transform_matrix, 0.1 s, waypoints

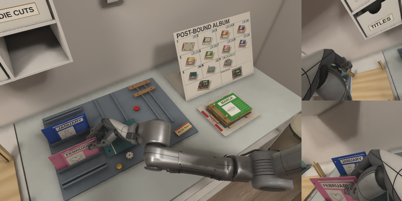R 647 -50 872, 40 75 -53, 91 -40 11, 0, tips 17 43 134, 23 60 135, 6 59 135, -11 58 132. L 673 252 1166, 0 0 -100, -100 0 0, 104, tips 9 10 133, 25 -112 135, 7 -113 135, -11 -113 131. Base. Camera 280 118 1473, 40 -54 -74, -81 -59 0
right matrix: 0.132 0.908 0.397 0.647 0.521 -0.405 0.752 -0.050 0.843 0.107 -0.526 0.872; gripper: 0.000; thumb: 0.017 0.043 0.134; index: 0.023 0.060 0.135; middle: 0.006 0.059 0.135; ring: -0.011 0.058 0.132
left matrix: 0.000 -1.000 -0.002 0.673 -1.000 0.000 0.000 0.252 0.000 0.002 -1.000 1.166; gripper: 0.104; thumb: 0.009 0.010 0.133; index: 0.025 -0.112 0.135; middle: 0.007 -0.113 0.135; ring: -0.011 -0.113 0.131
base: 0.000 0.000 0.000

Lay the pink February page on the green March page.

right matrix: 0.134 0.906 0.401 0.643 0.526 -0.408 0.746 -0.057 0.840 0.111 -0.531 0.890; thumb: 0.023 0.082 0.111; index: 0.021 0.036 0.124; middle: 0.006 0.047 0.129; ring: -0.011 0.049 0.129
left matrix: 0.000 -1.000 -0.001 0.673 -1.000 0.000 0.001 0.252 -0.001 0.001 -1.000 1.166
